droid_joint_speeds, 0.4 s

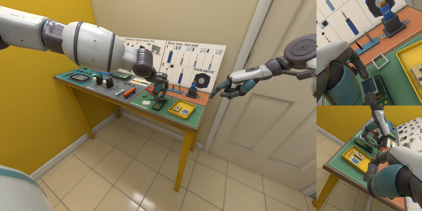R joints 117 28 -66 82 108 -76 -43, 794 35 104, -1 11 -99, -9 99 11, 0, tips 44 96 117, 40 136 150, 7 50 80. L joints -7 118 33 117 67 -48 66, 734 362 32, 0 0 -100, -100 -9 0, 19, tips 24 -30 134, 26 -84 135, 9 -55 81. Torso joints 286. Camera 248 49 399, 67 45 -59, 56 -83 0

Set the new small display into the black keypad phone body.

[0.00, 0.00, 0.00, 0.00, 0.00, 0.00, 0.00, 1.00, 0.000, 0.000, 0.000, 0.000, 0.000, 0.000, 0.000, 0.000, 0.000, -0.06, 0.02, 0.00, 0.01, -0.08, 0.03, 0.08, 0.97, 0.000, 0.000, 0.000, 0.000, 0.000, 0.000, 0.000, 0.000, 0.000, 0.000]
